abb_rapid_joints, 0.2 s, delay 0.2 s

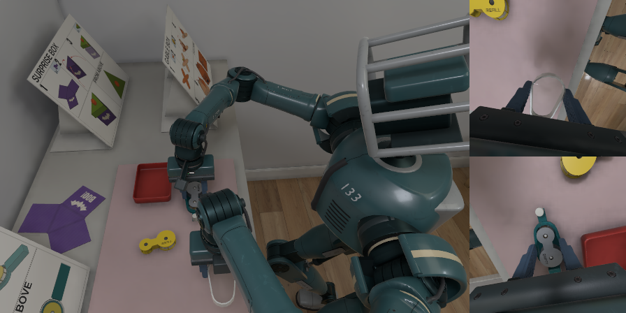R joints 96 25 -84 94 -83 98 154, 459 -72 895, -1 1 -100, 100 9 -1, 42. L joints 127 44 -109 115 -63 86 -19, 379 162 942, -1 0 -100, -100 -8 1, 58. Torso joints 249. Base. Camera 367 462 1580, -2 -70 -71, -100 0 2
T_ROB_R: MoveAbsJ [96.1,25.5,-83.8,94.0,-83.3,98.2,154.2], vmax, fine, tool0;
T_ROB_R: g_MoveTo 42.1;
T_ROB_L: MoveAbsJ [127.1,43.8,-109.4,115.3,-62.6,86.0,-19.3], vmax, fine, tool0;
T_ROB_L: g_MoveTo 58.4;
Set_torso [249.5];
Set_base [0.0,0.0,0.0];

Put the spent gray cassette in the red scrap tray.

T_ROB_R: MoveAbsJ [95.1,25.7,-84.4,94.4,-84.2,97.1,154.3], vmax, fine, tool0;
T_ROB_L: g_MoveTo 48.5;
Set_base [-0.1,-0.1,0.0];
